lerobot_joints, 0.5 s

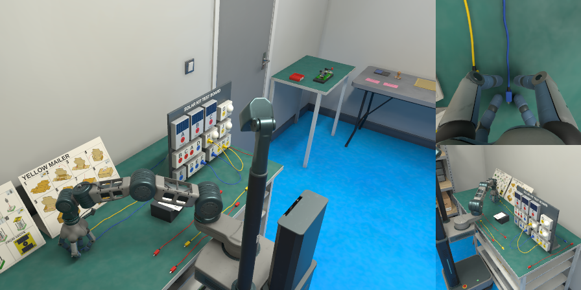R joints -5 -39 62 47 2 72 -93, 602 385 21, 0 -2 -100, -72 69 -1, 40, tips 0 -29 157, 28 0 158, 0 30 157, -31 0 158. Torso joints 585. Base. Camera -444 914 1214, 49 -69 -53, -80 -60 4
{"j1.pos": -5.3, "j2.pos": -39.5, "j3.pos": 61.8, "j4.pos": 46.6, "j5.pos": 1.5, "j6.pos": 72.4, "j7.pos": -92.8, "grip.pos": 25, "thumb_x.pos": 0.0, "thumb_y.pos": -28.7, "thumb_z.pos": 157.3, "index_x.pos": 28.3, "index_y.pos": 0.0, "index_z.pos": 157.7, "middle_x.pos": 0.0, "middle_y.pos": 30.1, "middle_z.pos": 157.1, "ring_x.pos": -30.9, "ring_y.pos": 0.0, "ring_z.pos": 157.7, "t1.pos": 585.0, "forward.pos": 0.0, "left.pos": 0.0, "turn_left.pos": 0.0}

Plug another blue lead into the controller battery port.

{"j1.pos": -5.4, "j2.pos": -39.5, "j3.pos": 61.9, "j4.pos": 46.6, "j5.pos": 1.5, "j6.pos": 72.3, "j7.pos": -92.8, "grip.pos": 20, "thumb_x.pos": 0.0, "thumb_y.pos": -29.0, "thumb_z.pos": 157.3, "index_x.pos": 28.1, "index_y.pos": 0.0, "index_z.pos": 157.8, "middle_x.pos": 0.0, "middle_y.pos": 23.1, "middle_z.pos": 158.1, "ring_x.pos": -23.9, "ring_y.pos": 0.0, "ring_z.pos": 158.7, "t1.pos": 585.0, "forward.pos": -0.1, "left.pos": 0.0, "turn_left.pos": 0.0}
